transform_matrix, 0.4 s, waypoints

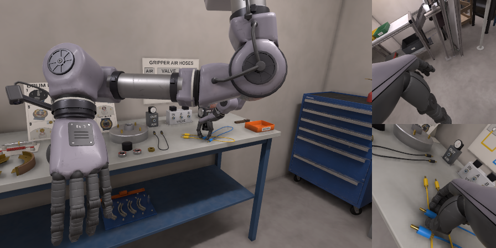R 36 -342 877, 3 7 -100, 84 -55 -1, 23, tips 15 28 124, 22 66 125, 5 66 125, -11 40 66, -27 38 59. L 285 451 1049, 21 0 -98, 58 -80 13, 96, tips 15 12 123, 26 -105 124, 5 -106 125, -16 -106 122, -40 -102 103. Base. Camera 79 724 1281, 5 -95 -30, -100 -6 3
right matrix: 0.546 0.837 0.034 0.036 0.835 -0.547 0.067 -0.342 0.074 -0.008 -0.997 0.877; gripper: 0.023; thumb: 0.015 0.028 0.124; index: 0.022 0.066 0.125; middle: 0.005 0.066 0.125; ring: -0.011 0.040 0.066; little: -0.027 0.038 0.059
left matrix: 0.785 0.583 0.212 0.285 0.597 -0.802 -0.004 0.451 0.167 0.129 -0.977 1.049; gripper: 0.096; thumb: 0.015 0.012 0.123; index: 0.026 -0.105 0.124; middle: 0.005 -0.106 0.125; ring: -0.016 -0.106 0.122; little: -0.040 -0.102 0.103
base: 0.000 0.000 0.000

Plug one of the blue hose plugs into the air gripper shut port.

right matrix: 0.546 0.837 0.034 0.036 0.835 -0.547 0.067 -0.343 0.074 -0.008 -0.997 0.877; gripper: 0.014; thumb: 0.015 0.033 0.124; index: 0.022 0.061 0.125; middle: 0.005 0.061 0.125
